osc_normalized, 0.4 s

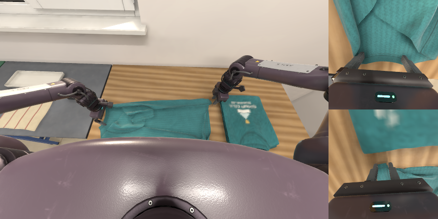R 499 -314 44, 0 1 -100, -100 2 0, 31. L 376 384 14, 1 0 -100, -100 3 -1, 110. Base. Camera 116 2 667, 44 2 -90, 4 -100 0

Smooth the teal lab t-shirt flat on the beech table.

[-0.053, 0.038, 0.098, -0.002, -0.003, 0.002, 0.28, 0.000, 0.000, 0.000, 0.000, 0.000, 0.000, -0.99, 0.000, 0.000, 0.000]
